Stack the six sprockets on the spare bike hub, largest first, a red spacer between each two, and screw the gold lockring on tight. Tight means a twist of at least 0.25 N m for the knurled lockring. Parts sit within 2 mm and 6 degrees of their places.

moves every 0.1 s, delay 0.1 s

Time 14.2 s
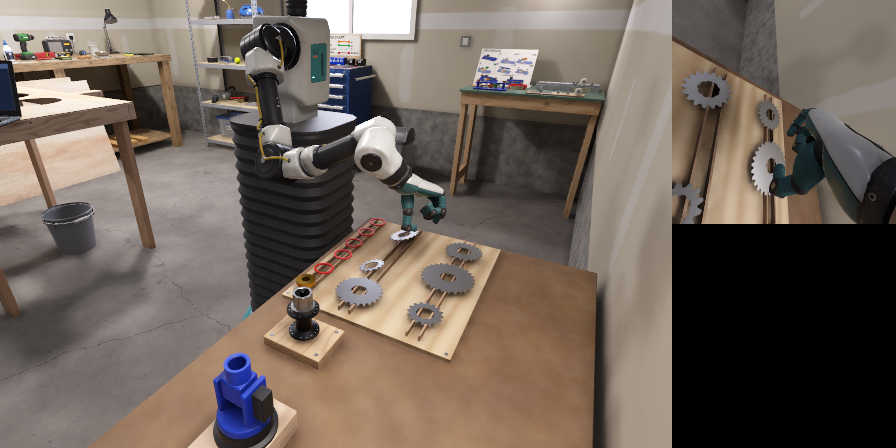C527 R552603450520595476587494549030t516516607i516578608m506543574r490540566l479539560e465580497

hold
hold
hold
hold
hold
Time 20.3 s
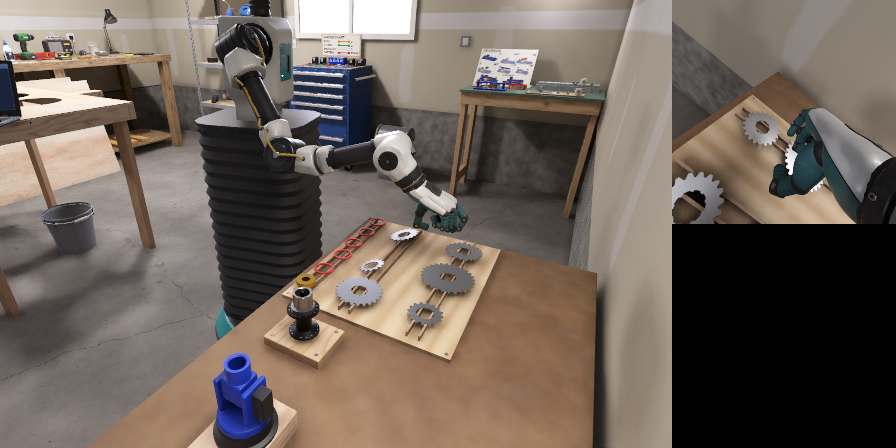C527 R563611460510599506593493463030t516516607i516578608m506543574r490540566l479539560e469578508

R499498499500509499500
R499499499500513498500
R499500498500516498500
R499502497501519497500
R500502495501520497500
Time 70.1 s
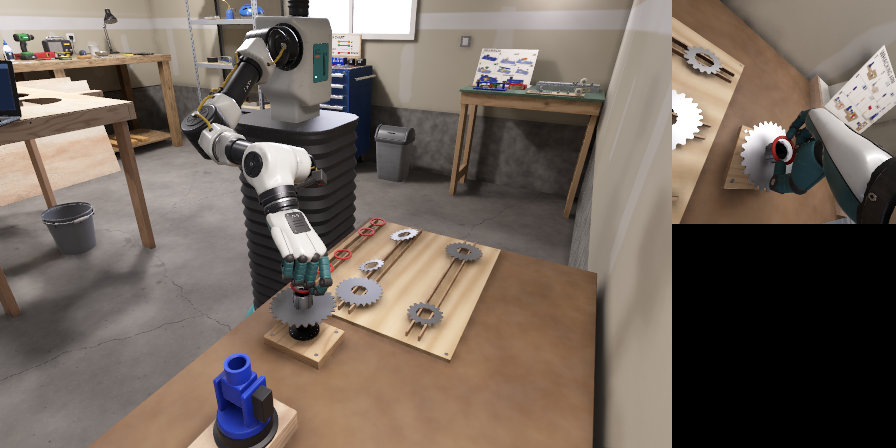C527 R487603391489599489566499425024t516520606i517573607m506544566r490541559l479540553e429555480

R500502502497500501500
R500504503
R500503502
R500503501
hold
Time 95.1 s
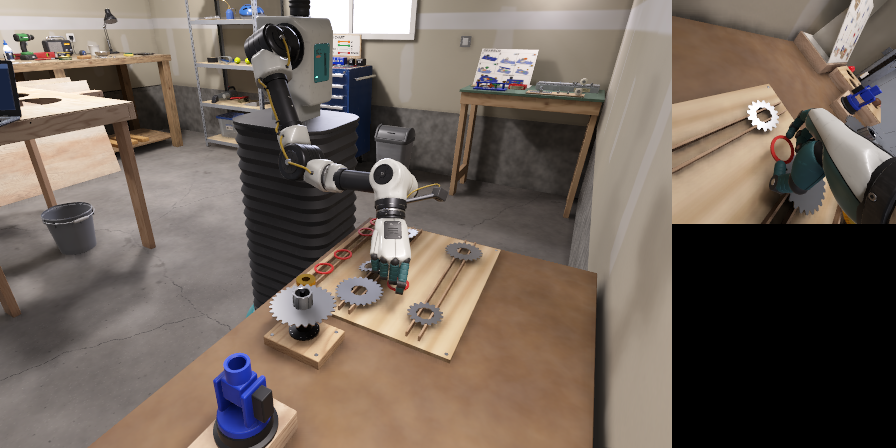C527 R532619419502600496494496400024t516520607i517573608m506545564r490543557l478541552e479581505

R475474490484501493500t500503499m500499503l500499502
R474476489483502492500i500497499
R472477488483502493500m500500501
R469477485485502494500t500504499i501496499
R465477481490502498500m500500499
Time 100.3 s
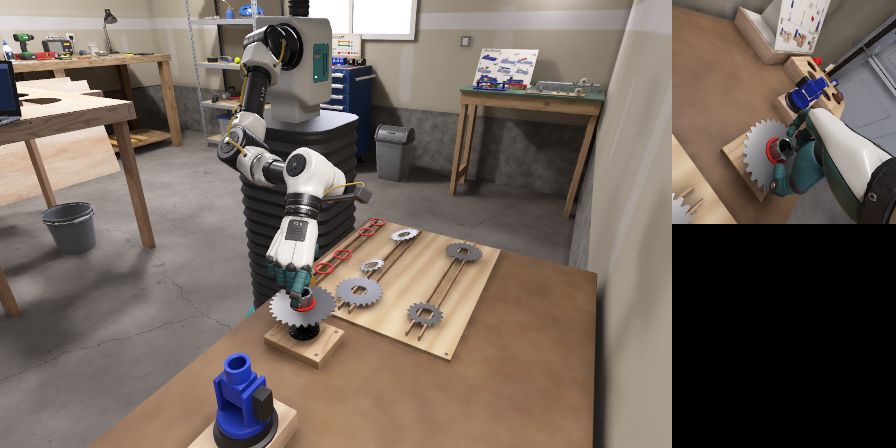C527 R486607391494600495485494401031t516516608i517578608m506545564r490543557l478542551e446568485

Rm500500506r500499503l500500504
Rm500500504r500500502l500499502
R500497501r500500502l500500502
R500495501
R500492501m500500501r500500502
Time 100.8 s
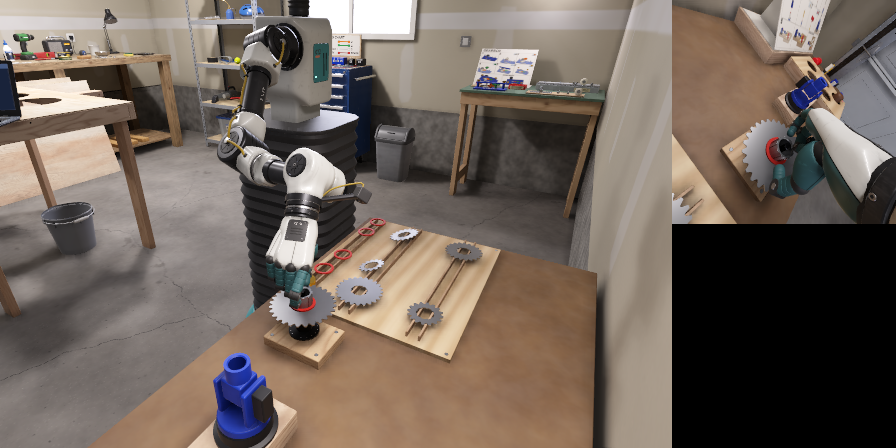C527 R486607391494600495485494401031t516515607i516578608m506544573r490540562l478540557e446568485

R500489501r500500502l500500501
R500486502r500500502
R500483502r500500502
R500484501l501499501
R499490501
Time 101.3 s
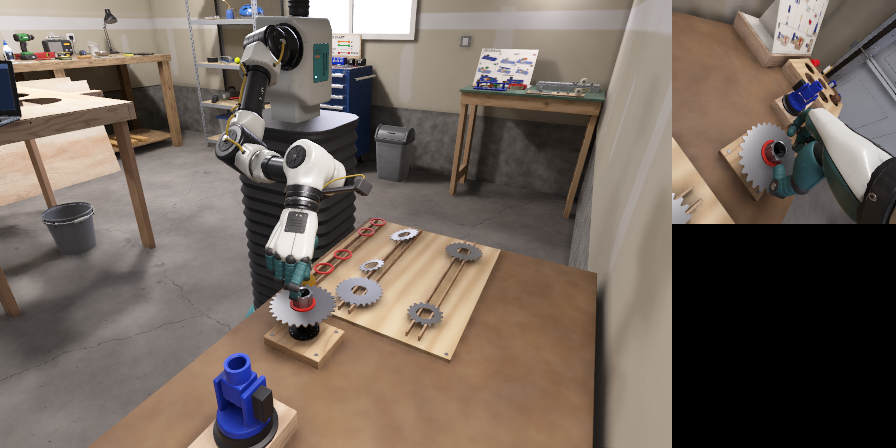C527 R486602391494600495485494401031t516515607i516578608m506544574r490540565l478540559e445567484

hold
hold
hold
R505494508497501498500t501504499i501497499
R510491516494502497500t500503500i500498500
R514491522490503495500i500497500
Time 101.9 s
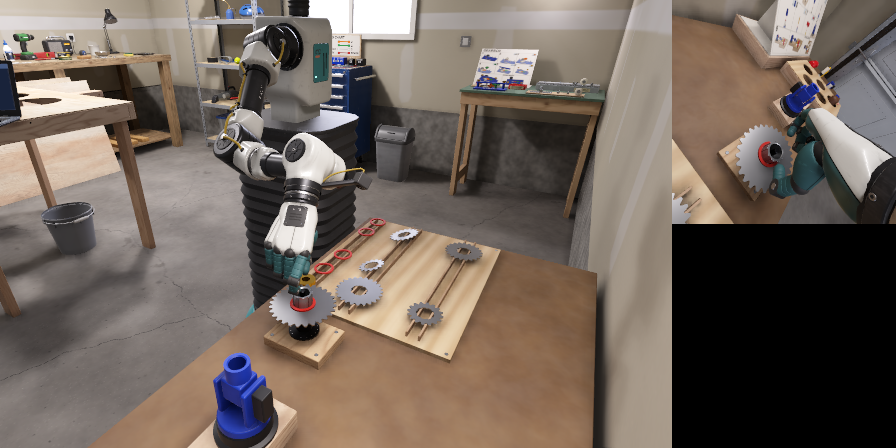C527 R487600392495600494485493401030t516516607i516578608m506544574r490540566l479539559e444566484

R515494524488505493500t500502500i500497500
R516497525486506491500t501505498i501494498m500500497r500500497l500501498
R518499526486507490500t501501500i500500499m499500500r499500500l500500501
R521503530490509491500t500499500i500502500m500500501l500500501
R526507534494512491500m500500502r500500501
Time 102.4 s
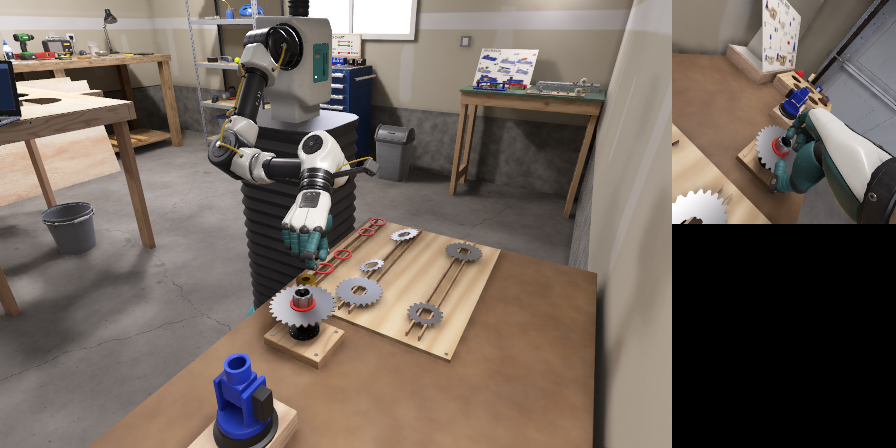C527 R494598402505596474475476406022t516521606i517572606m506544573r490540565l479539558e439573491

R530514537499514492500
R531520537503514494500
R527523532508513497500
R523523526513511501500
R519522521516508503500
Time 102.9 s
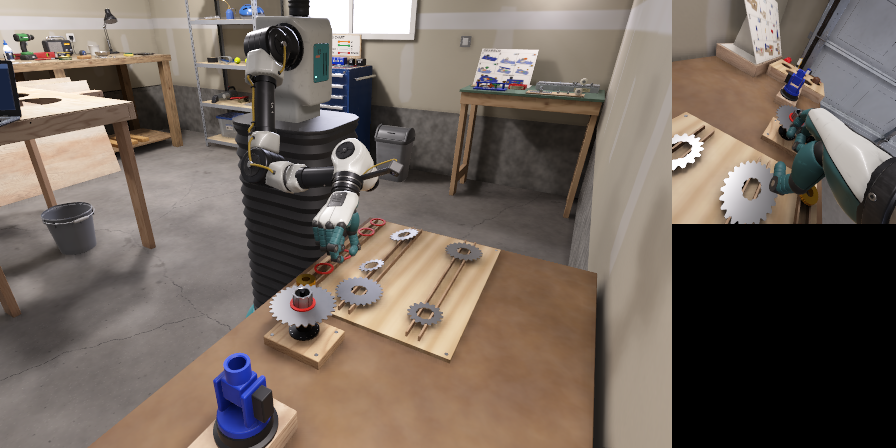C527 R508605418510595471453479414026t516519607i517575607m506544575r490540566l479539560e456586505

R517522518517507504500
R515522516515506504500
R513522514513505504500
R511520513509503503500
R509517511505501502500
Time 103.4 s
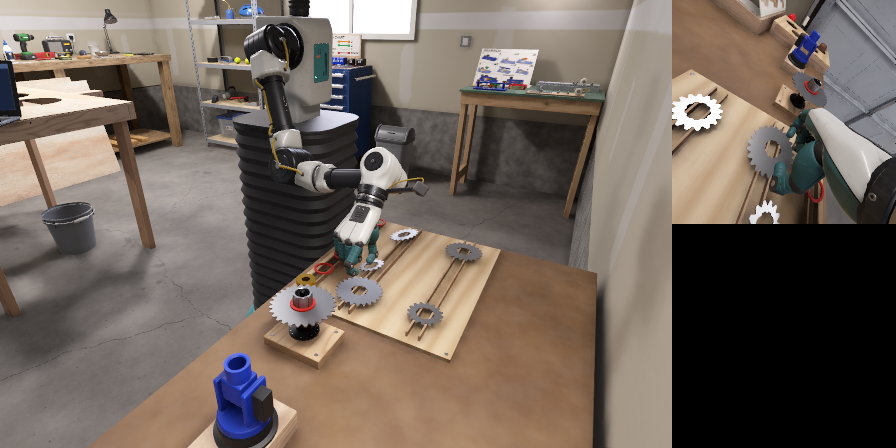C527 R516617427502600495443497418026t516519607i517575607m506544575r490540566l479539560e473585508

R505510507502501501500
hold
R499499501500500500500
hold
hold
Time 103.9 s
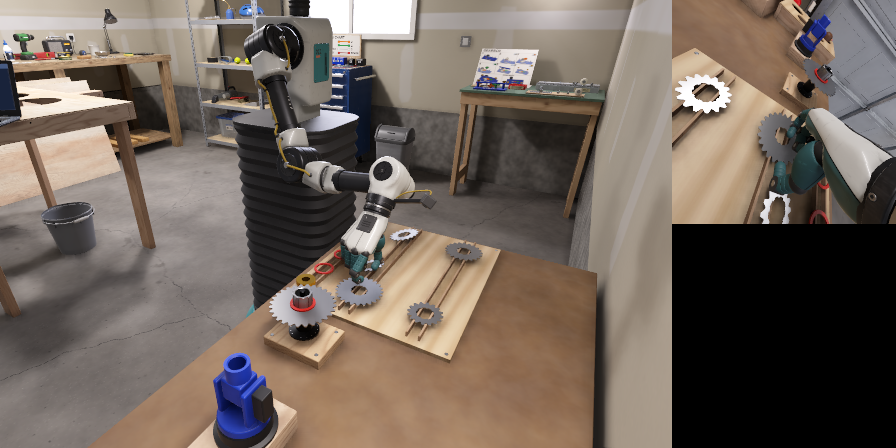C527 R518623430500600500442500419026t516519607i517575607m506544575r490540566l479539560e477584509

hold
R499501502500497500500
R499504503500494500500
R498507503500492500500
R498507502500493500500
R498508502500495500500
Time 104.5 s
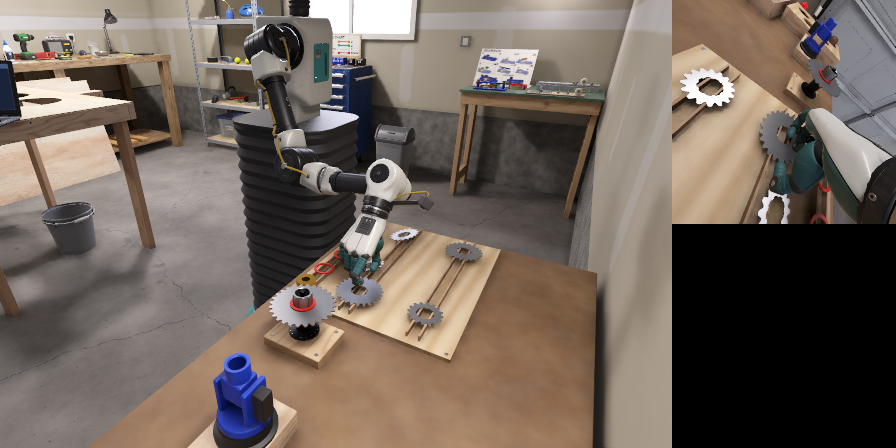C527 R518625430500600500448500415026t516519607i517575607m506544575r490540566l479539560e475585510

R500508501
hold
R500501501
hold
hold
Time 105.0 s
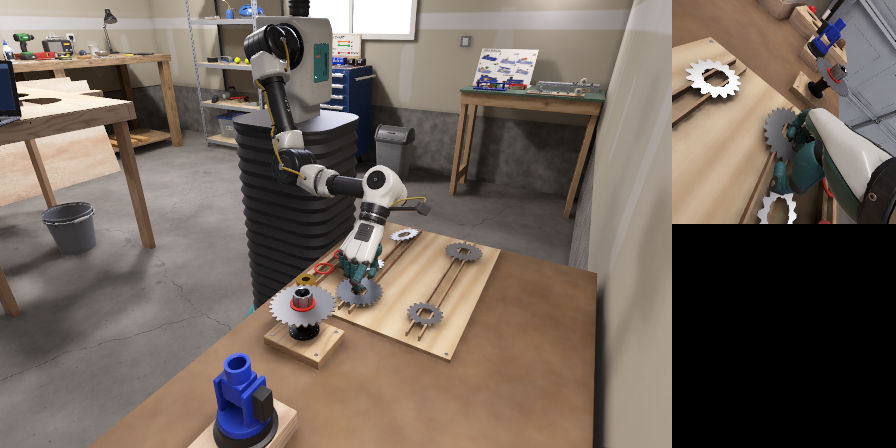C527 R518628430500600500451500413026t516519607i517575607m506544575r490540566l479539560e474586511

hold
hold
Rt501512500i501489501
Rt500502500i500498500m500500499l500500499
Rt500505499i500496499m500500497r500500498l500500498
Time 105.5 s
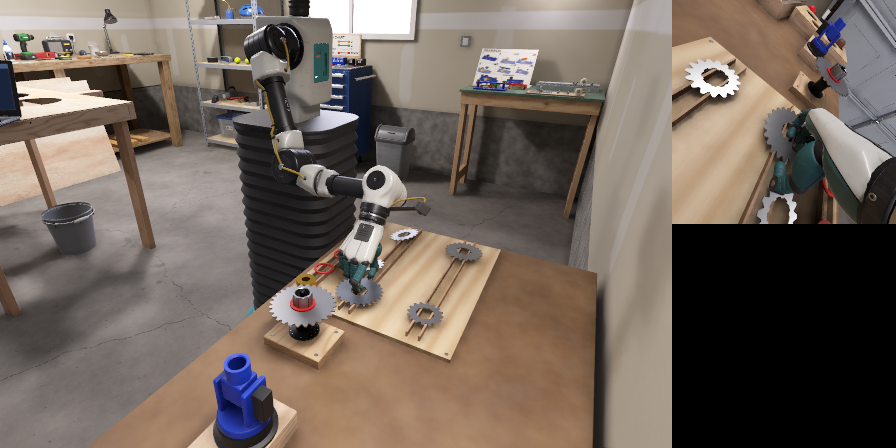C527 R517628430500600500451500413023t516520607i517573608m506544575r490540566l479539560e474586511

Rt500503498i500498498r500500497l501500497
Rm500500497r500500497
Rt501503499i501496499m500500497r500500497l501500497
R500499502t501504499i501496499m500500497r500500497
Rt501505499i501495499m500500497r500500497l500500498
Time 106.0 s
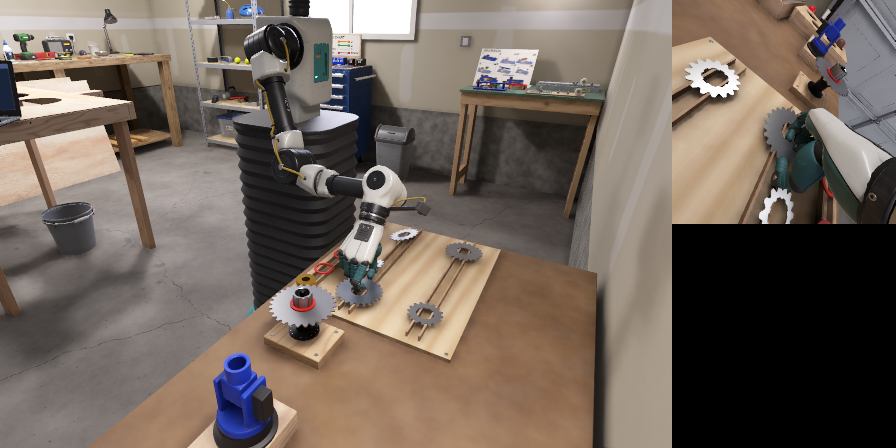C527 R517628430500600500451500413016t517525606i517569607m506544570r490540562l479539556e474586511

R500500501t501506499m500500497l500501498
R500501501t501506498i501494498m500500497r500501498
Rt501507498i501493498m500500497r500501498l500501498
R500500501m500500497r500501498l500501498
Rm500501498r499501498
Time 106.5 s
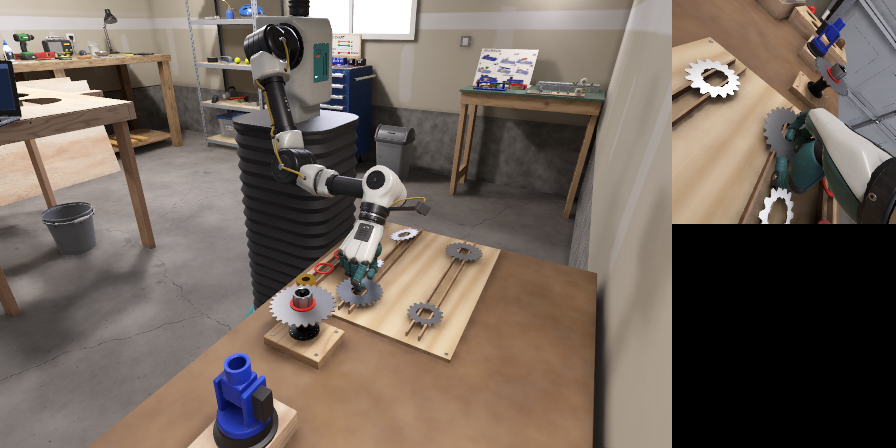C527 R517628430500600500451500413016t517526606i517569607m506544566r491541559l479540553e474586511

hold
Rm500501499r499501499l500501499
hold
hold
Rr500501499
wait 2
R500498501
R500497501
R500494501
R500490501
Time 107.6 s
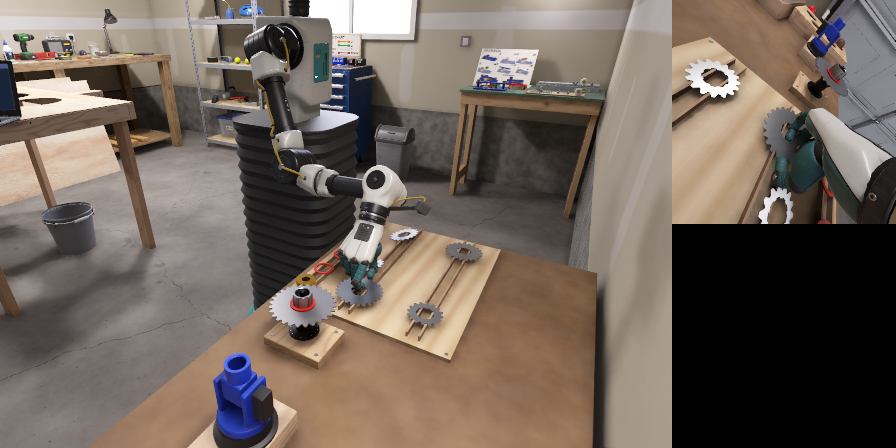C527 R517628430500600500451500413016t517526606i517569607m506545563r490543556l478542551e474586511

R500487501t501508497i501492498
R500485501
R500484502
R500485501
R500489501
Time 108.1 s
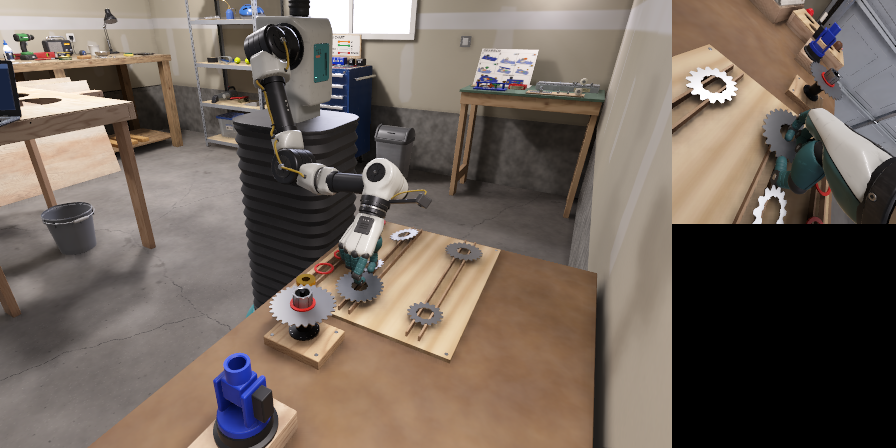C527 R517623430500600500451500413016t517526606i517569608m506545563r490543556l478542551e473586510

hold
hold
hold
R495487496497500499500t501509497i502490495
R490476491494500498500
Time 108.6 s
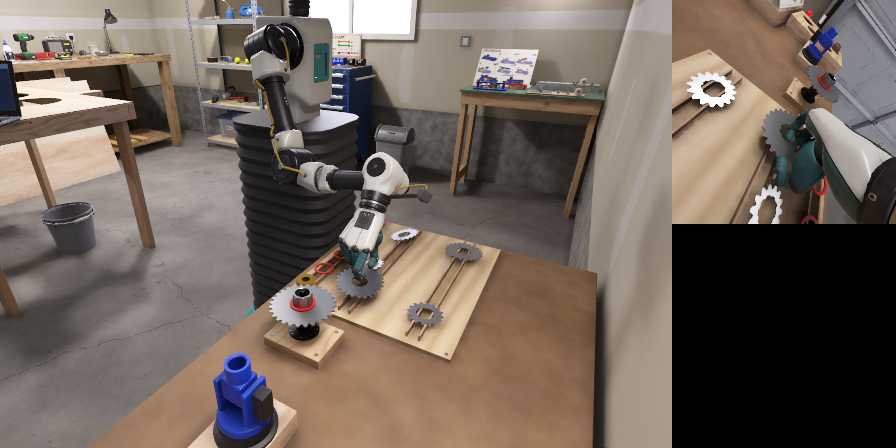C527 R517621430500600500451500413016t517526606i517569608m506545563r490543556l478542551e474586509

R483465484489501496500t501510497i502489495
R478463480486501495500
R474462475486500494500
R471464470489500493500
R468469464496500494500
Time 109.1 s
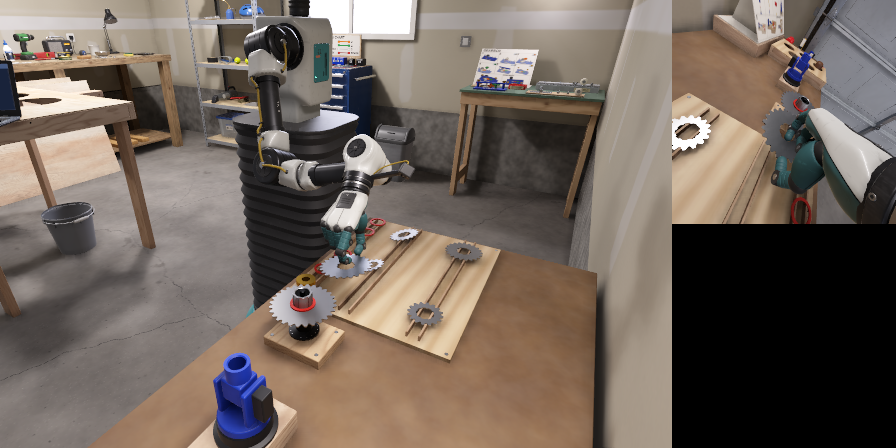C527 R508605420508598482451488414016t517526606i518569608m506545563r490543556l478542551e462585504

R466475461504500495500
R470484464512500498500
R477492471517500500500
R484498478518499501500
R487501482516499502500
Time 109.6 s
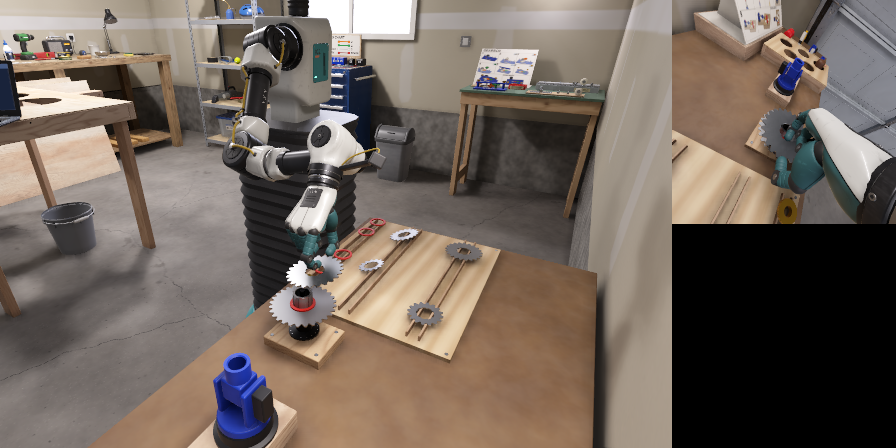C527 R495598404513599496450503413016t517526606i518569608m506545563r490543556l478542551e449572488

R488504485512499501500
R490505488508500501500
R493503493504500501500
hold
R499498502
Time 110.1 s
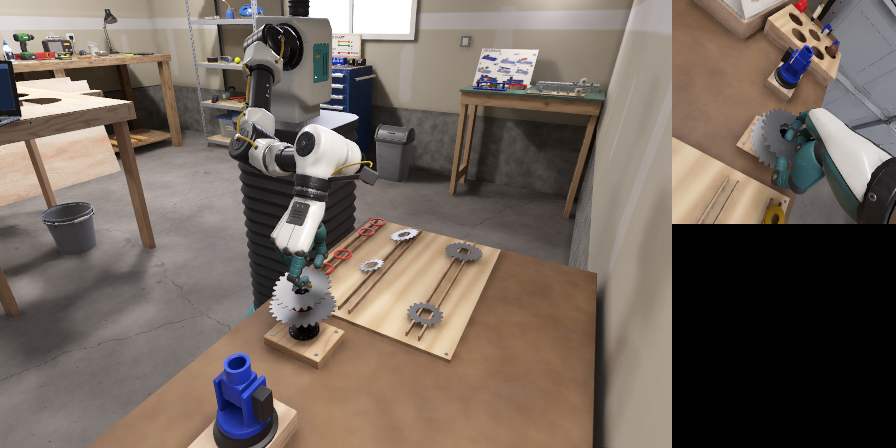C527 R490601398511599512451516415016t517526606i518569608m506545563r490543556l478542551e454565482

hold
hold
R499501502499500499500
R499505502499500498500
R499506502
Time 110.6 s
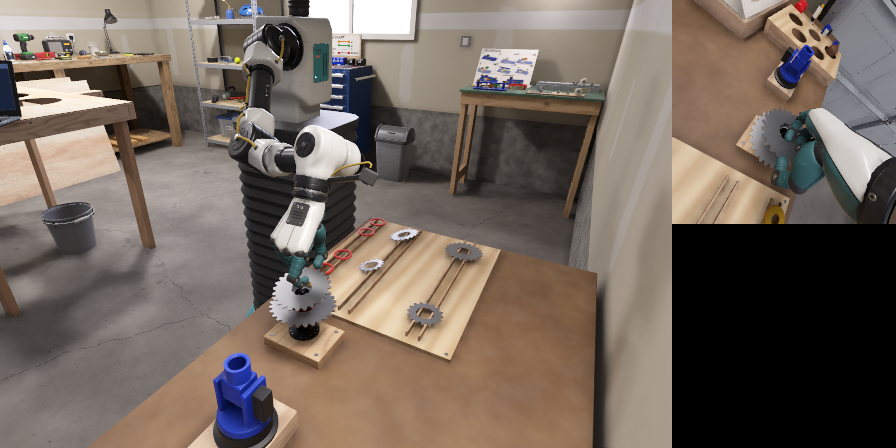C527 R490602398512599512451516414016t517526606i518569608m506545563r490543556l478542551e453565482

R499503502
R500500502
R500499502
R500499502
R500499503500500499500
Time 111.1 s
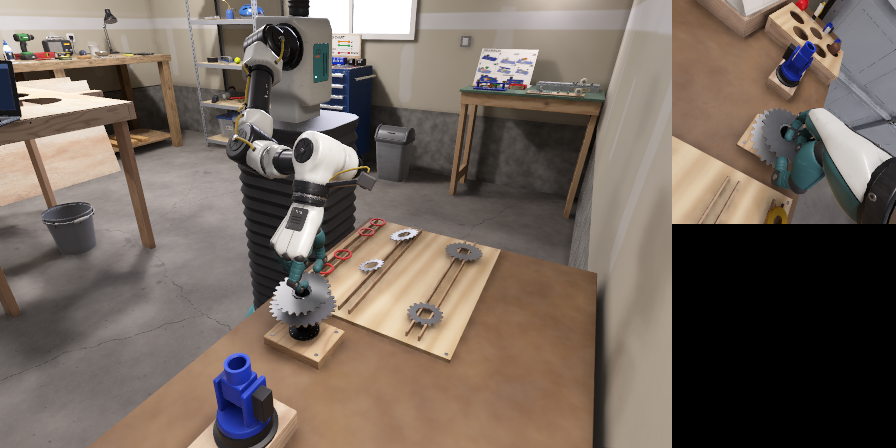C527 R490603398513599511451516414016t516526607i518569608m506545563r490543556l478542551e453566483

R501499503
R501499503500500500500
R501499503497500502500
R501500504495500503500
hold
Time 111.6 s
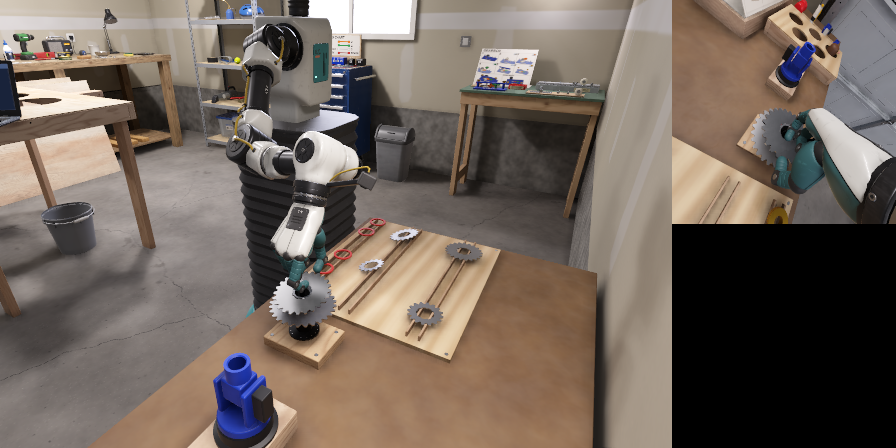C527 R490603399511599508451513414015t516526606i518569608m506545563r490543556l478542551e452567484

R500499503498500501500
hold
hold
Rt501507498i501491495
Rt500502500i500497499
Rt500499500i500501500
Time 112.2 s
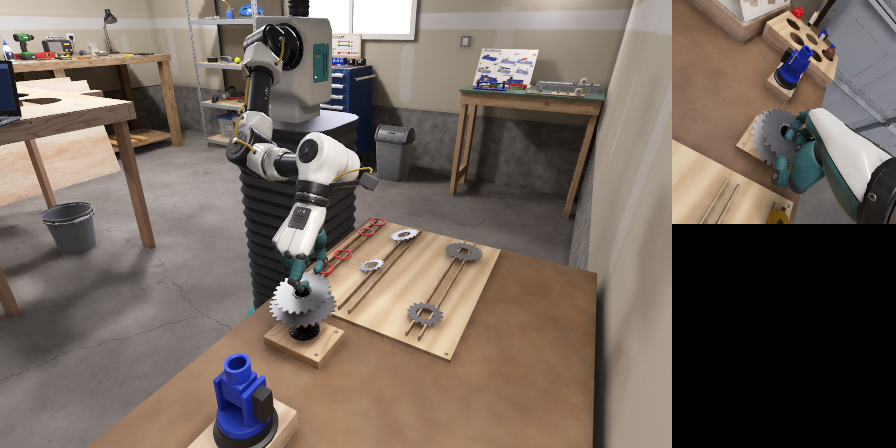C527 R490604399510599506451511414015t516527606i518569609m506545563r490543556l478542551e452568484

Rt500496500i500503500
R500499502t500494500i500505500
Rt500494500i499506499m500499505r500499502l501498502
Rt500496500m500498507r500498506l500499502
Ri498504500m500498508r500500505l501498505
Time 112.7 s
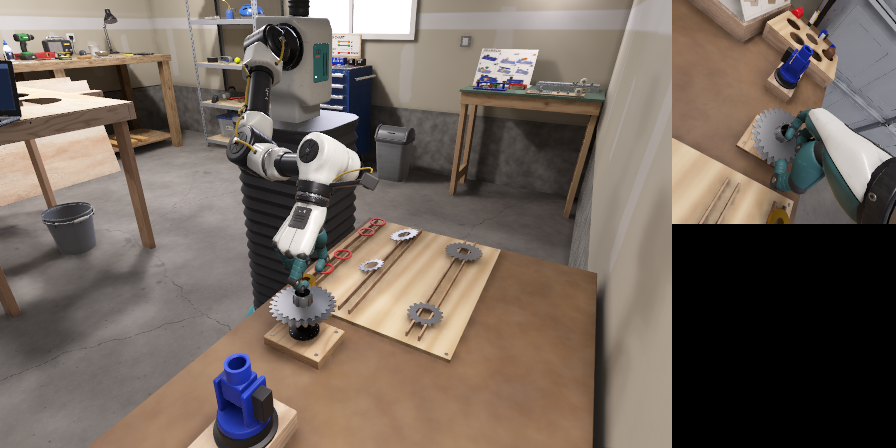C527 R491604399510599506451511414022t516522607i518572608m506545564r490542557l478542552e452568484

Ri498503500m500500506r500499503l500499504
Rr500500502
R499498501i499504501m500501502r500500502l500500502
R499497501r500500502
R499495501m500500501r500500502l500500502
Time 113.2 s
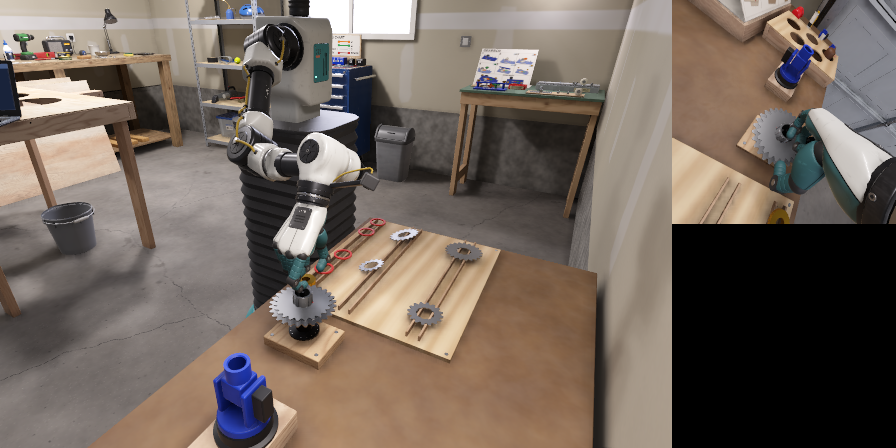C527 R491604399510599506451511414024t516520606i517574607m506544573r490541563l478540557e452568484

R499491501r500500502
R499487501r500500502
R500483501i500499500l501500501
R500482501i500497500r500499501
R500486501
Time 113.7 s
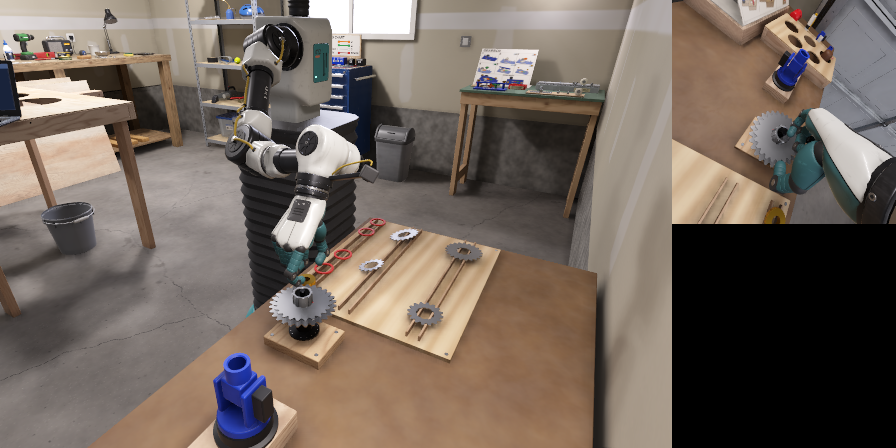C527 R491599399511599506450511414025t516520606i516576608m506544574r490541566l479539559e452566483

hold
hold
hold
R501497505497498500500t500496501i500504500
R502495509494495500500
R504496516492492500500
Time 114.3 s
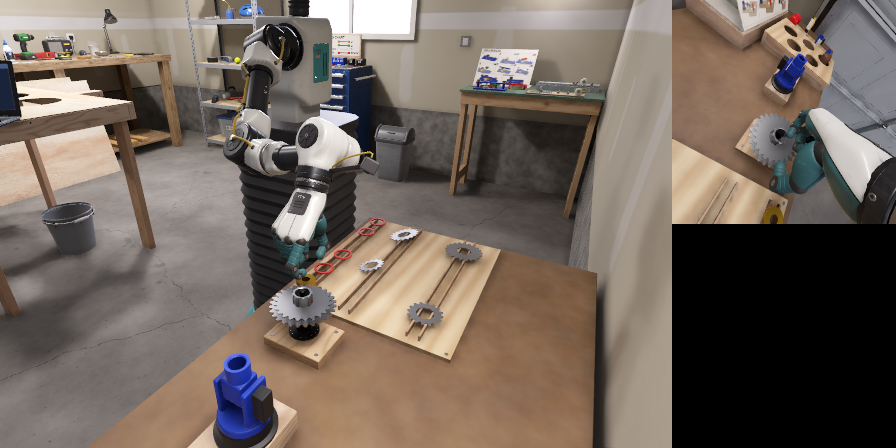C527 R491597399510599504452509413027t516518607i516576608m506544574r490540566l479539559e451566483

R506497522491489500500
R509500529492486500500
R511501534495483501500
R512504536498482502500
R512507535500482502500
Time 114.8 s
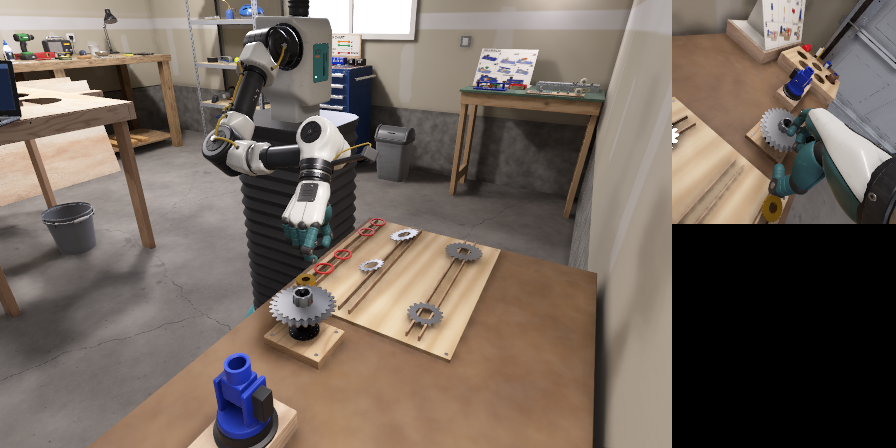C527 R495597411510599495472497404030t516516607i516578608m506544574r490540566l479539559e437569488

R511509529503484502500
R509510524507486502500
R507512517508489502500
R505512511507492501500
R503509506504495500500
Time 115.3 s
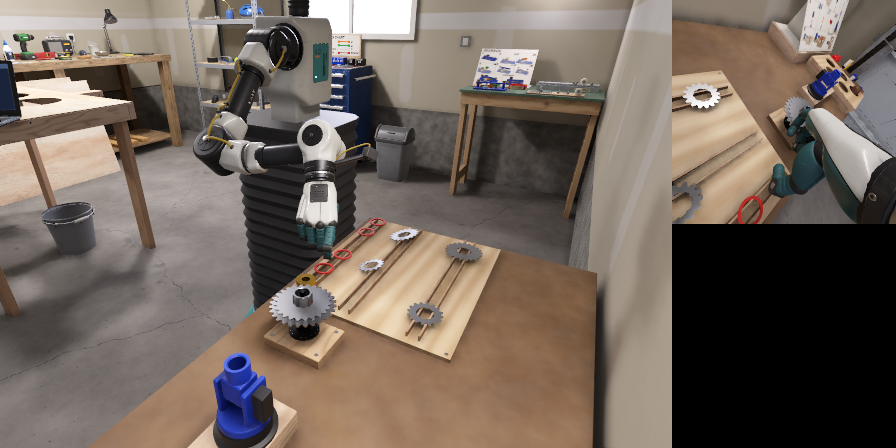C527 R499603423506600504495504400030t516516607i516578608m506544574r490540566l479539559e430569491

hold
hold
hold
hold
B498500505
B492501518
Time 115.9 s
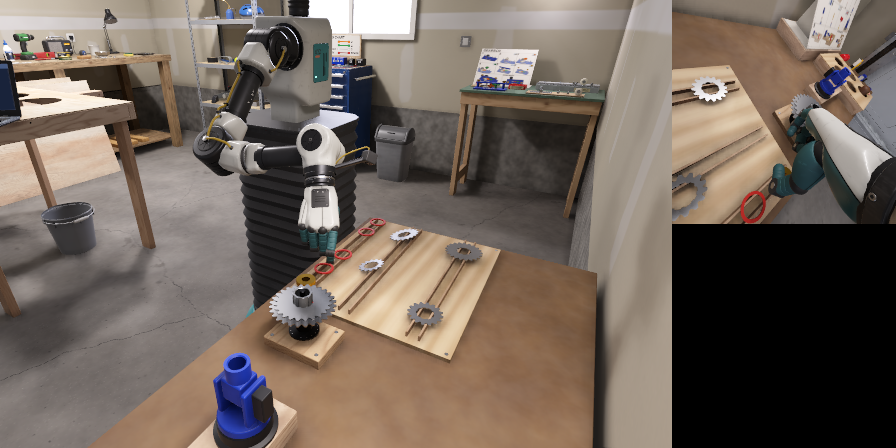C527 R499605424507600506498506400030t516516607i516578608m506544574r490540566l479539559e430570491

B483502537
B476503552
B472504560
B473504559
B477503550
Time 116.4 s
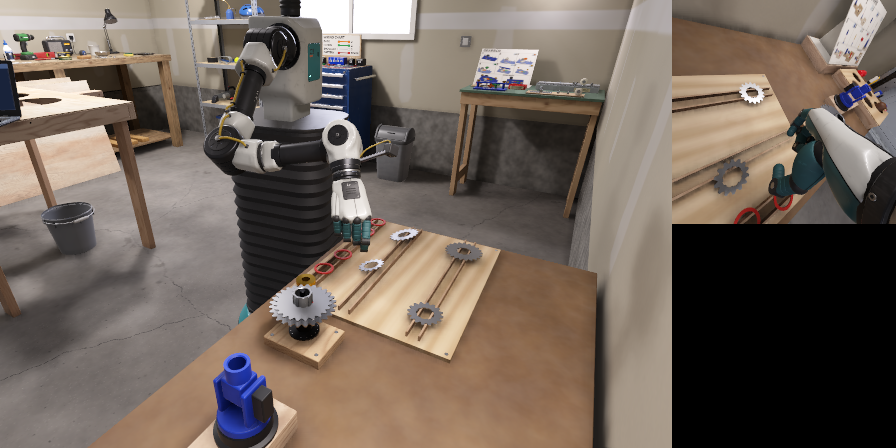C527 R516604437506600507514506401030t516516607i516578608m506544574r490540566l479539559e436569491

B485501534
B494500515
hold
hold
hold
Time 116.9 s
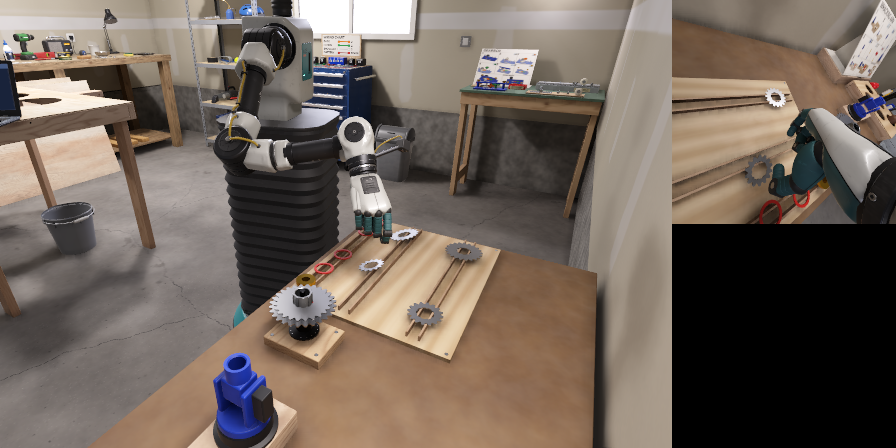C527 R525605443505600508522507403030t516516607i516578608m506544574r490540566l479539559e442570492

hold
hold
hold
hold
hold
R501498510498498498500
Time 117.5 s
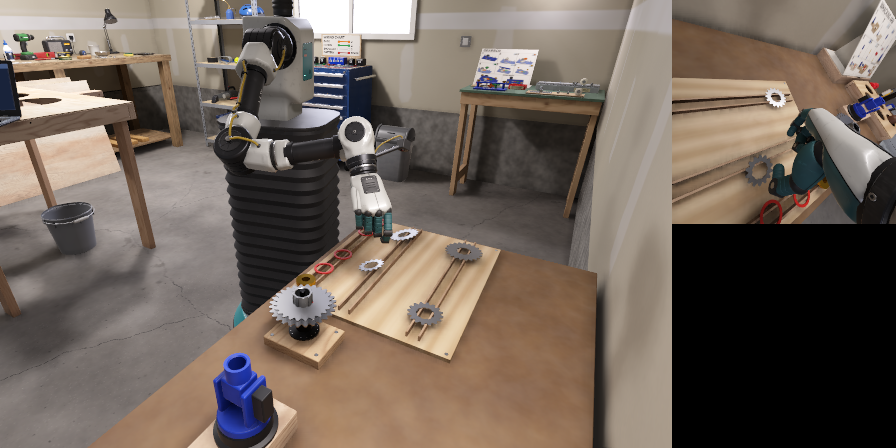C527 R525605443505600508522506403030t516516607i516578608m506544574r490540566l479539559e441570492

R501497519495496496500
R501498526490493494500
R501499527487492492500
R501501528486490491500
R501502528485489491500
